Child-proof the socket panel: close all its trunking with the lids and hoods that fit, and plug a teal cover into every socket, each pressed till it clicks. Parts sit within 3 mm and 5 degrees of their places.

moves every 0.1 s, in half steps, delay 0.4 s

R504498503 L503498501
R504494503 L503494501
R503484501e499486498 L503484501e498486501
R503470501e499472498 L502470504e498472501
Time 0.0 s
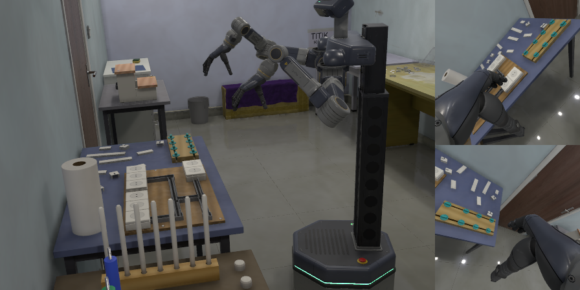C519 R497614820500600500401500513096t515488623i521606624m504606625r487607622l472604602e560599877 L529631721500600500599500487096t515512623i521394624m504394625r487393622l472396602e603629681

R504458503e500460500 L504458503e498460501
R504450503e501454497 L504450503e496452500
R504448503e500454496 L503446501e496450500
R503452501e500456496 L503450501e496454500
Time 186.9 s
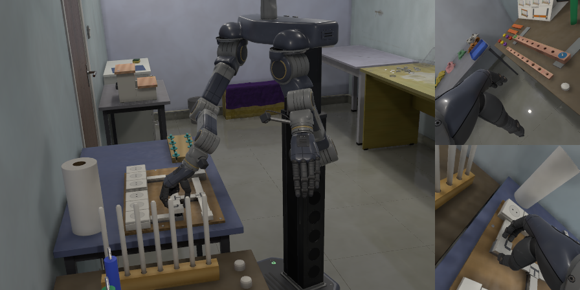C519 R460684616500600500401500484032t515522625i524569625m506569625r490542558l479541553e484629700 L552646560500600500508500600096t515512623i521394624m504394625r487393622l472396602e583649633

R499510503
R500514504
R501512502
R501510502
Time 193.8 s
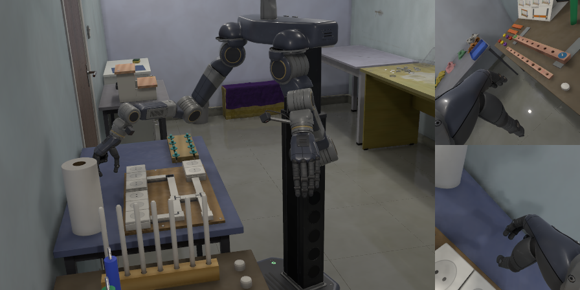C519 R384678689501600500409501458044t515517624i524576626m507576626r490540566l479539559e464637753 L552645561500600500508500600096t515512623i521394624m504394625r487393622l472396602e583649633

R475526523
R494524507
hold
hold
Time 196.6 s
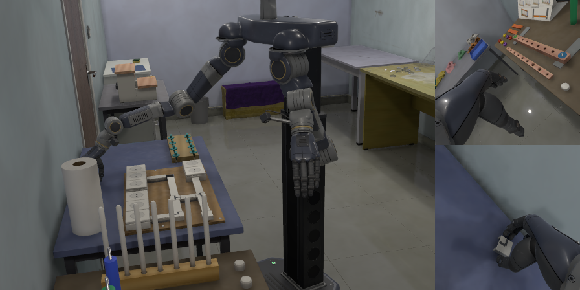C519 R366694704498600499411498455040t515519624i524574626m507574626r490540566l479539559e459632752 L552646561500600500508500600096t515512623i521394624m504394625r487393622l472396602e583649633

Rt501507499m499497499r500500497l500500497
Rt501509499i499495499m499495499
Rr500500497
Rm500496499r500500497l501501498
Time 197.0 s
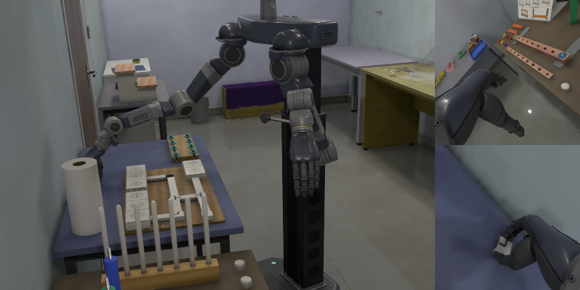C519 R366694704498600499411498455033t515521625i524569626m507570626r490540566l479539559e459632752 L552646561500600500508500600096t515512623i521394624m504394625r487393622l472396602e583649633

Rt500507498l501501498
R503496501r500500497l500501498
R503480501
R503460501i500496499r500501498l500501498
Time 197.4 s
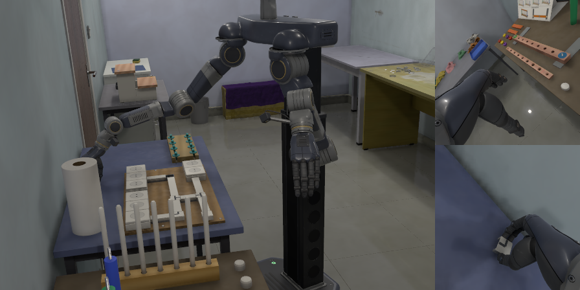C519 R366694704498600499411498455032t515522625i523569626m506569626r490540562l479540556e459632752 L552646561500600500508500600096t515512623i521394624m504394625r487393622l472396602e583649633

R513436500
R531424501500502500500
R563440502500506500500e533528533
R589464501500510500500e552542531
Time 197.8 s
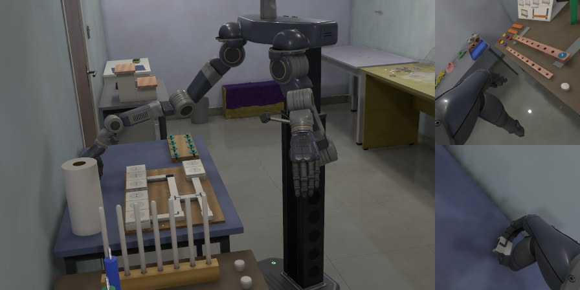C519 R367690704498600499411498455032t515522624i523569626m506569626r490541559l478541554e459632754 L552646561500600500508500600096t515512623i521394624m504394625r487393622l472396602e583649633

R601484499499510498500e564550519
R603494498501510497500e569550510
R603500498501512497500e572546504
R605502497501512497500
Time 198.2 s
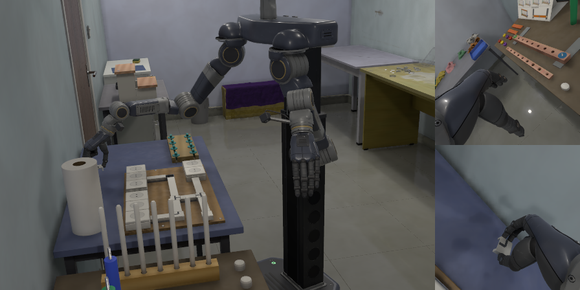C519 R379677704497600499409497459032t515522624i524568626m506569626r490541558l479541553e467639760 L552645561500600500508500600096t515512623i521394624m504394625r487393622l472396602e583649634

R606502499501510497500
R606502499501510497500
R606502499501510497500
R604502500501510497500
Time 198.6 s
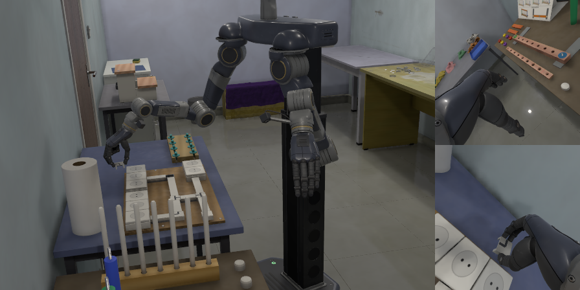C519 R398676703498600499406498466032t515522624i524568626m506569626r490541558l479541553e479647761 L552646561500600500508500600096t515512623i521394624m504394625r487393622l472396602e583650633

R605502497501510497500
R603504498501510497500
R594516498501510497500
R580528500502508499500
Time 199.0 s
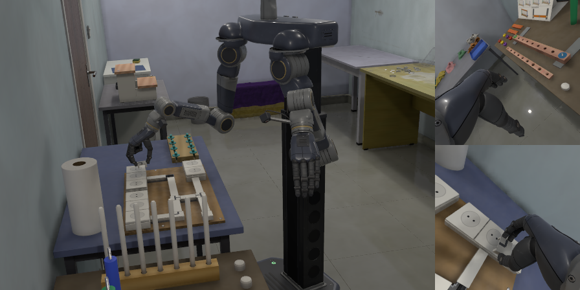C519 R423676702499600499403499475032t515522624i524568626m506569626r490541558l479541553e505656757 L552646561500600500508500600096t515512623i521394624m504394625r487393622l472396602e583649633

R547532502
R518532500e540490486
R501520502499500498500e514496491
hold
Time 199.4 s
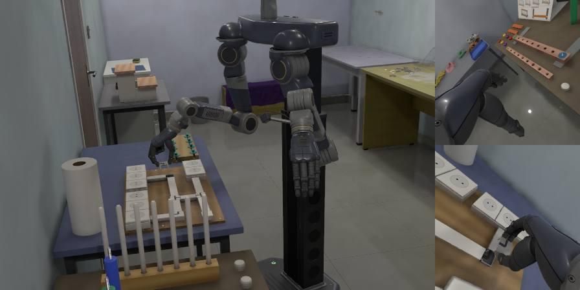C519 R443679702500600500402499482032t515522624i524568626m506569626r490541558l479541553e530655749 L552646560500600500508500600096t515512623i521394624m504394625r487393622l472396602e583649633

hold
R502500504
hold
R501502502500502500500
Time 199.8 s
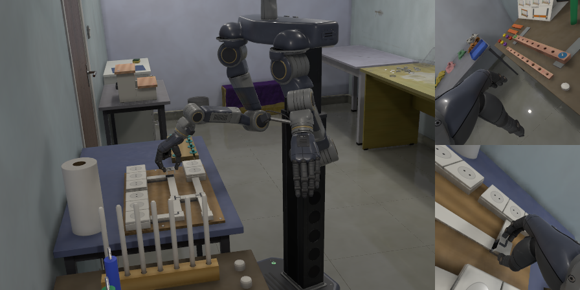C519 R445684702500600500402500482032t515522624i524568626m506569626r490541558l479541553e535654747 L552646560500600500508500600096t515512623i521394624m504394625r487393622l472396602e583649633

R498504501
R499510503
R501516502
R501516502
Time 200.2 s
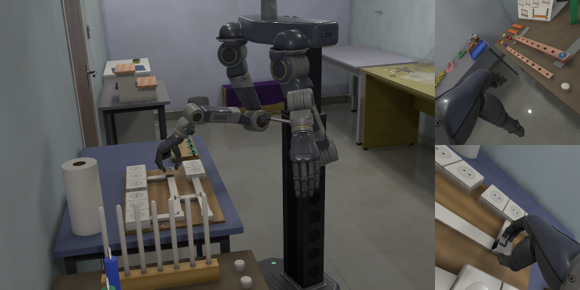C519 R446684702500600500402500483032t515522624i524568626m506569626r490541558l479541553e535654747 L552646560500600500508500600096t515512623i521394624m504394625r487393622l472396602e583649633

R501512502
R502510504
R501510502
hold
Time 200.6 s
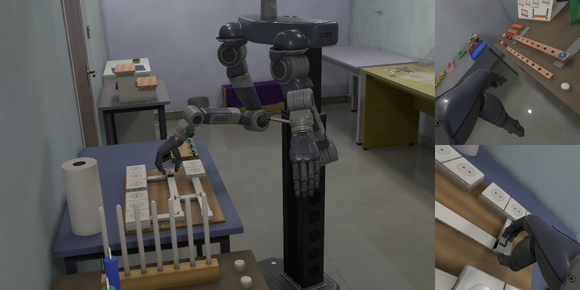C519 R445687701500600500401500483032t515522624i524568626m506569626r490541558l479541553e535653747 L552646560500600500508500600096t515512623i521394624m504394625r487393622l472396602e583649633

hold
R503504501500500500500t501506499i500498499m500498499
Rt500502500i500499500m500499500
Rt500499500i500501500m500501500
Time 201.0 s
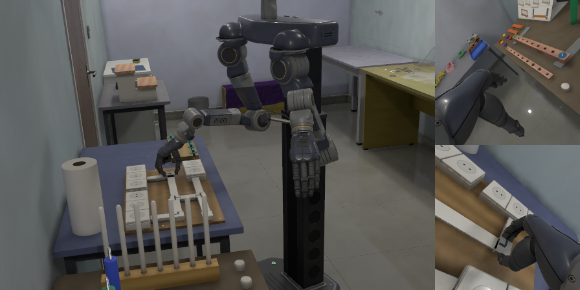C519 R445689702500600500401500483032t515521624i524568625m506568625r490541558l479541553e536653747 L552646560500600500508500600096t515512623i521394624m504394625r487393622l472396602e583649633

R501502502t500498500i500502500m500502500
R501500502t500497500i500504500m500504500
R501498502t500497500i500505500m500504500
R501494502m500504501
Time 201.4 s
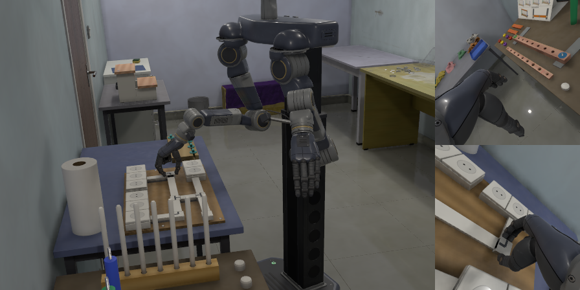C519 R445689702499600500401499483033t515520624i524568625m506569625r490541558l479541553e537653747 L552646560500600500508500600096t515512623i521394624m504394625r487393622l472396602e583649633

R501492502t500501500i500503500m500503500
R502492504i500502500r500499504l500499502
Rm500502500l499500503
R501500502m500501500l500498505
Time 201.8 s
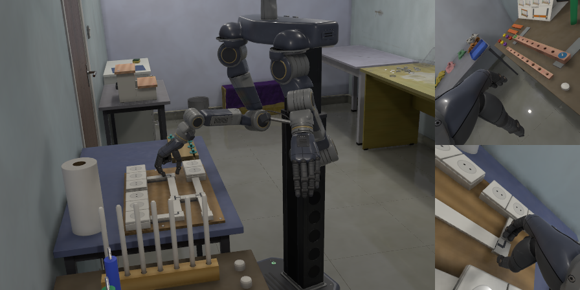C519 R445689701500600500401500483040t514517624i524572625m506572625r490541558l479541553e537653747 L552646560500600500508500600096t515512623i521394624m504394625r487393622l472396602e583649633

Rr500500502
R498498501r500500502l501499503
R485494500499500507500
R472490497498500514500r500500502l500500501
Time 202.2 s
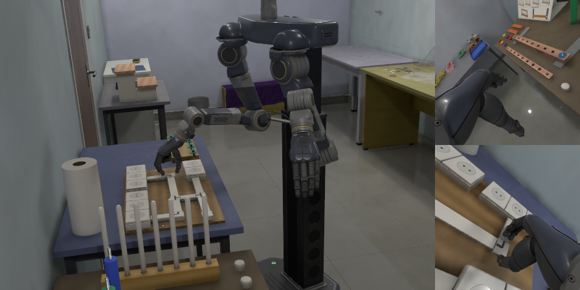C519 R445687702500600500401500483041t515519624i524575625m506575625r491540562l478540556e536653747 L552646560500600500508500600096t515512623i521394624m504394625r487393622l472396602e583649633

R472496497497500517500r500500502l500500501
R479504499496500515500
R490514502
R497520504
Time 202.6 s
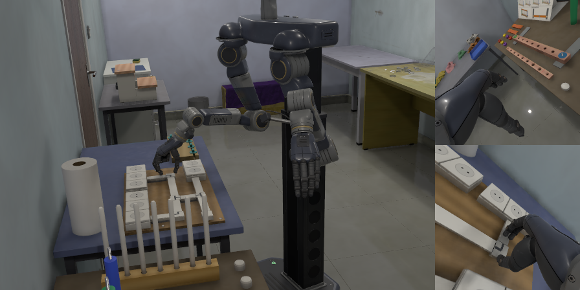C519 R443687701496600500402496483041t515519624i524575625m506575625r491540564l479539559e535653747 L552646560500600500508500600096t515512623i521394624m504394625r487393622l472396602e583649633

R502524504501500502500
R502532504
R499536503t501500500
R499538503t501499501
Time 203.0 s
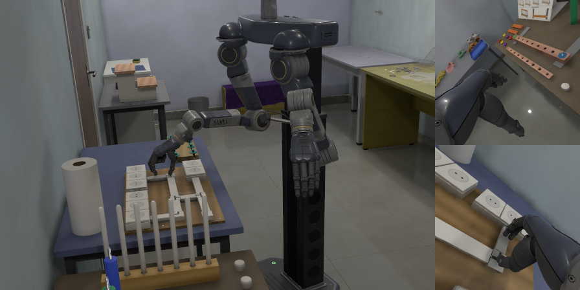C519 R439687701488599497402488483042t515518624i524575625m506575625r491540566l479539560e536653747 L552646560500600500508500600096t515512623i521394624m504394625r487393622l472396602e583649633

R497536504
hold
Rt501498502
hold
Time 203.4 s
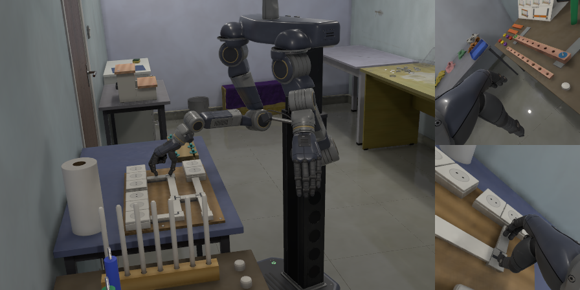C519 R439688700488599497402487483041t514520623i524575625m506575625r491540566l479539560e536653747 L553646561500600500508500600096t515512623i521394624m504394625r487393622l472396602e583649633

R497534504t501501502i500497500m500496500
R499526503t500509501i500489500m500488500
R499514503t500509501m500489500
R496502502501502502500t500509500i500496500m500495500
R494490501t500505500i500497500m500498500
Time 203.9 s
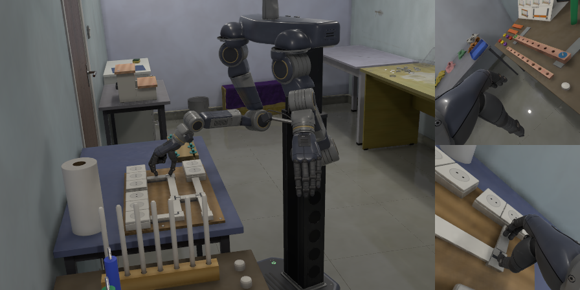C519 R439688701488599497402488483040t515520623i524575625m506575625r491540566l479539560e536653747 L553646561500600500508500600096t515512623i521394624m504394625r487393622l472396602e583649633

R496470502t500501499i499500500
R500454509t500504499i500497500m500496499l500500499
R497456541t500502500i500499500m500499500l501500500
R493466576499500498500t500506499i500498499m500498499
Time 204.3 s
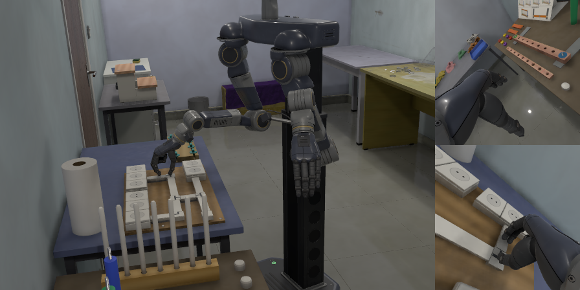C519 R439688701489599498402489484023t515527625i524566625m506565625r491540566l479539560e535654747 L552646561500600500508500600096t515512623i521394624m504394625r487393622l472396602e583650633

R490482597501500497500t501511497i499495498m500496498r499500497l500500498
R488494607501500497500t500499500i500500501m500501500r499500500l500500501
R490498611501500497500t500496501i500502501l500500501e512494474
R493500609501498497500r500500502e502496475
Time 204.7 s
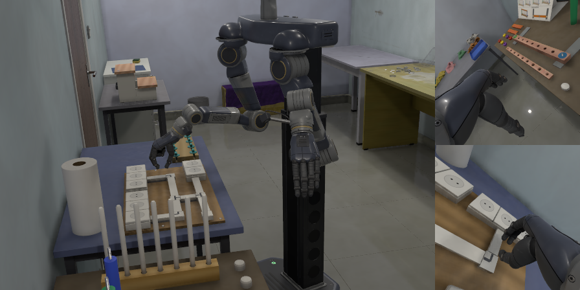C519 R438680704488599498402488484018t515530624i524564625m506562625r491540566l479539559e535653747 L552646560500600500508500600096t515512623i521394624m504394625r487393622l472396602e583649633

R500500608501498497500
R504500608501500497500
R508500607501500497500
R512500607501500497500
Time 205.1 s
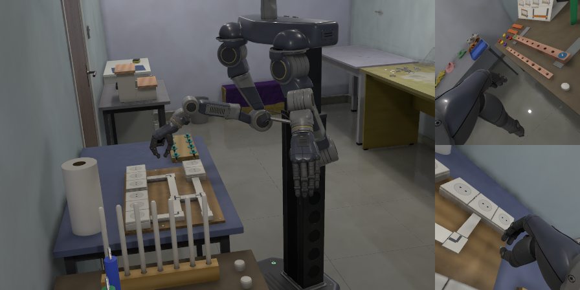C519 R436678726490600498402490484015t515533623i523563625m506562625r490540565l479539559e540652743 L552646560500600500508500600096t515512623i521394624m504394625r487393622l472396602e583649633

R515500608501500497500
R519500606501500497500
R520500605501500497500
R523500606500500496500
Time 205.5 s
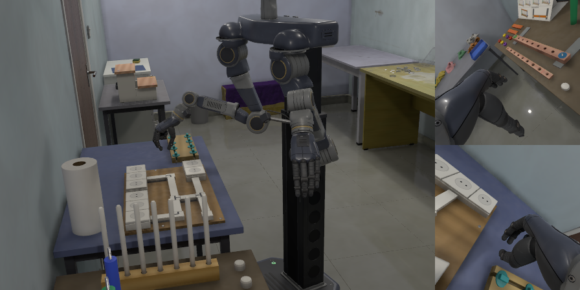C519 R437678753492600499402492483018t515530624i523564625m506563625r490540566l479539560e535653739 L552646560500600500508500600096t515512623i521394624m504394625r487393622l472396602e583649633

R525500605
R525500605501498497500
R525500605503498496500
R527500605502500495500
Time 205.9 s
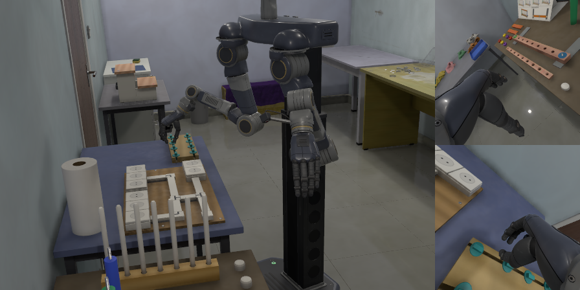C519 R442678776494600499402494483019t515530624i523564625m506563625r490540566l479539560e525655741 L552646561500600500508500600096t515512623i521394624m504394625r487393622l472396602e583649633

R527500605
R526500603501500497500
R526502598501500497500e460488565
R524504588501500497500
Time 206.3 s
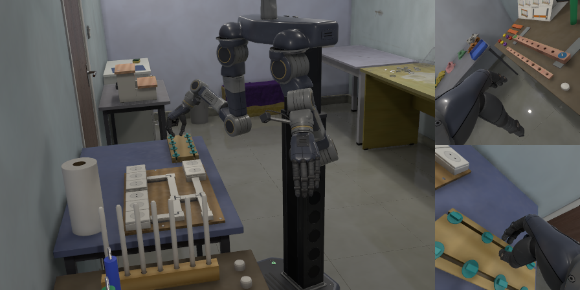C519 R447677796496600499402496482019t515530624i523564625m506563625r490540566l479539560e515656748 L552645561500600500508500600096t515512623i521394624m504394625r487393622l472396602e583649633

R517512560
R507516530
R505512511
R502504504502500499500
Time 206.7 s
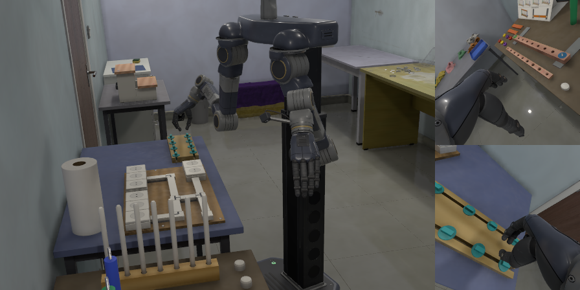C519 R453678820499600499402499482019t515530624i523564625m506563625r490540566l479539560e502654764 L552645561500600500508500600096t515512623i521394624m504394625r487393622l472396602e583649633

R500500500
hold
hold
hold
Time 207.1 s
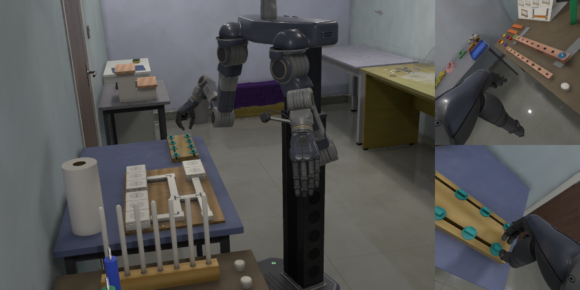C519 R455680827499600500402499482019t515530624i523564625m506563625r490540566l479539560e501653767 L552645561500600500508500600096t515512623i521394624m504394625r487393622l472396602e583649633

R502512499
R502526499
R502532499499498498500
R502530499
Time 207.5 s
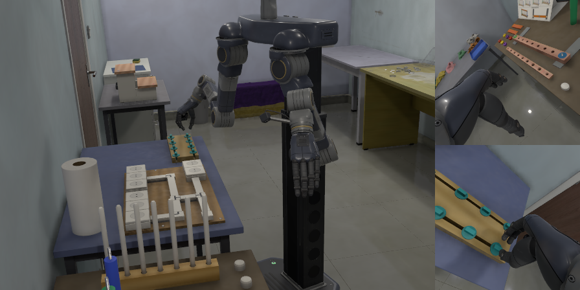C519 R455681827500600500402500482019t515530624i523564625m506563625r490540566l479539560e501653767 L552645561500600500508500600096t515512623i521394624m504394625r487393622l472396602e583649633

R502522499
R500514500
hold
hold
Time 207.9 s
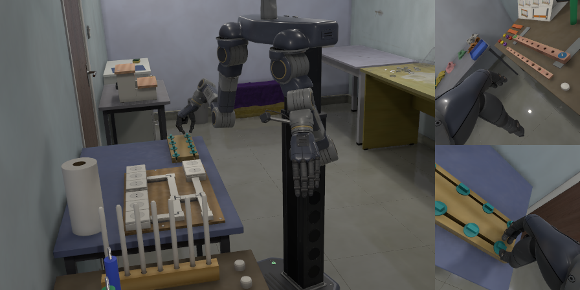C519 R455687827500600500402500481019t515530624i523564625m506563625r490540566l479539560e501654766 L552645561500600500508500600096t515512623i521394624m504394625r487393622l472396602e583649633

hold
Rt500504500i500495500m500496500
hold
Rt500504500i500495500m500496500
Rt500499500i500499500m500496500
Rm500496501
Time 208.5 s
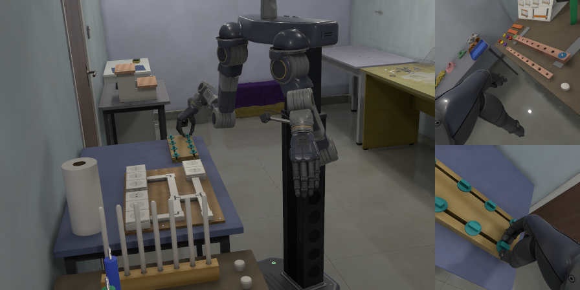C519 R455689826500600500402500481018t515530624i523564625m506563625r490540566l479539560e502654765 L552645561500600500508500600096t515512623i521394624m504394625r487393622l472396602e583649633

Rm500496500
Rt500502500i500498500m500500499
Rt501509498i500495499m500498498r500500498l500500498
Rt501516495i499492497m500495497r500500497
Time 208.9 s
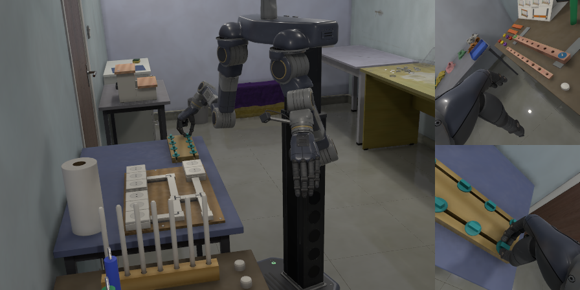C519 R455688826500600500402500481011t515532624i523560626m506558625r490540566l479539560e502654765 L552645561500600500508500600096t515512623i521394624m504394625r487393622l472396602e583649633

Rt501517495i499492497m499493497l501500497
Ri498491497m499492497r500500497
Rr500500497l501501497
hold
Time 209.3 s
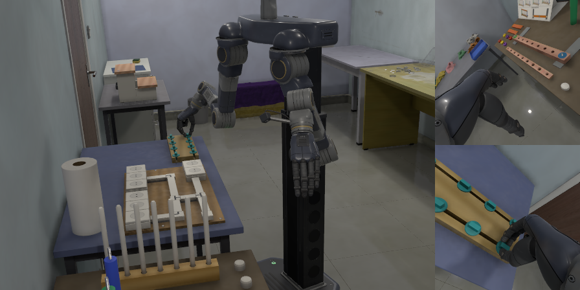C519 R455688826500600500402500481009t515534624i524558626m506557625r490540565l479539559e502654765 L552645561500600500508500600096t515512623i521394624m504394625r487393622l472396602e583649633

Rr500500497l500500498
Rl500500498
Ri499493497r500501497l500500498
R503498501
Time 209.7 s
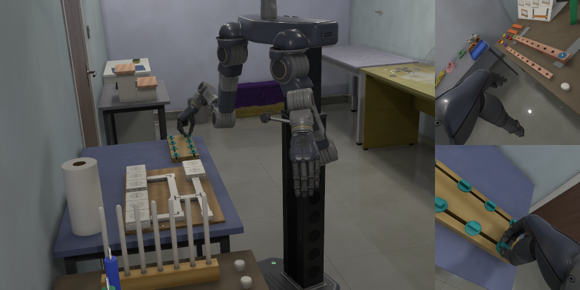C519 R455688826500600500402500481006t515535624i523557625m506556625r490540562l479540556e502654765 L552645561500600500508500600096t515512623i521394624m504394625r487393622l472396602e583649633

R503480501r500501498l500501498
R501460497
R494442478
R490434454m500492496r500501499l500501499
R484450428
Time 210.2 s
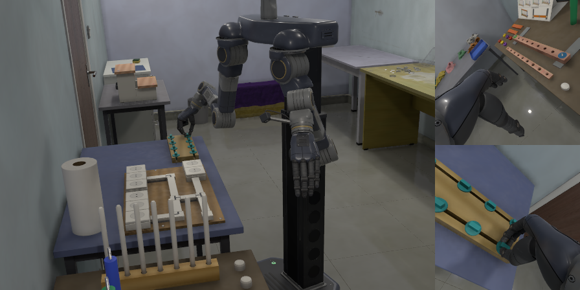C519 R455688826500600500402500481006t515535624i523557625m506556625r490541558l479540553e502654765 L552645561500600500508500600096t515512623i521394624m504394625r487393622l472396602e583649633

R477474409
R476492401t501515495r499501499
R477498398
R477500398
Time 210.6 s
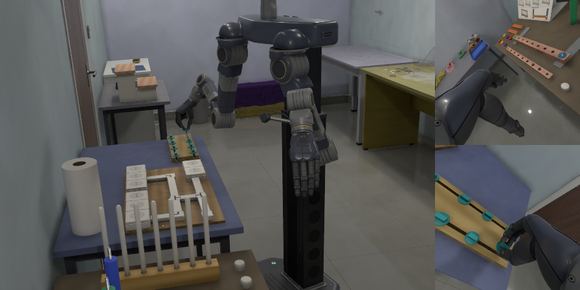C519 R453675820500600500402500481006t515535624i523557625m506556625r490541557l478542551e503654762 L552645561500600499508500600096t515512623i521394624m504394625r487393622l472396602e583649633

R476500401500502500500
R476500401
R476500401
R476500401
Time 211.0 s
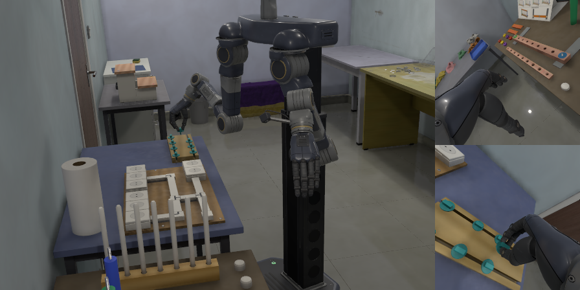C519 R448673798501600500402501481006t515535624i523556625m506556625r490542556l478542551e513656750 L552645561500600500508500600096t515512623i521394624m504394625r487393622l472396602e583649633

R476500401
R476500401
R478500400
R476500401
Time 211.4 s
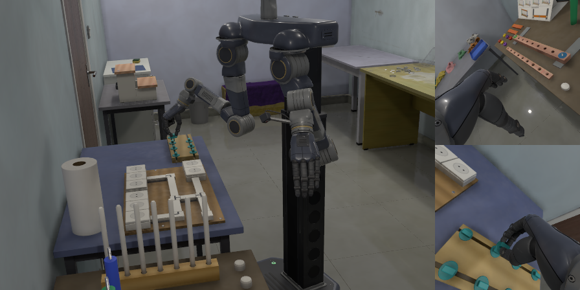C519 R442674778501600501402501482006t515535624i523556625m506556625r490542556l478542551e521656744 L552646561500600500508500600096t515512623i521394624m504394625r487393622l472396602e583649633

R475500399
R475500399
R476500401
R476500401498502501500
